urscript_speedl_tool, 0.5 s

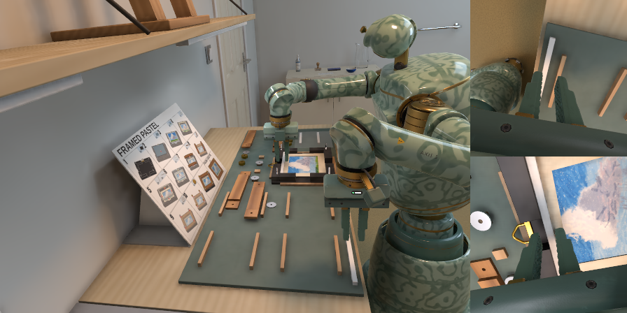R 116 477 1060, 0 100 0, 98 -1 -19, 19. L 192 423 547, 1 100 1, -98 1 20, 17. Base. Camera 531, -4 40 92, 100 10 0

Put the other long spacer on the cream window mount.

speedl(in_tool([0.140, -0.013, -0.086, 0.03, -0.02, -0.02]), a=5) # right
rq_move(212) # right
speedl(in_tool([0.000, 0.000, 0.000, 0.00, 0.00, 0.00]), a=5) # left
rq_move(215) # left
set_base([0.000, 0.000, 0.000])
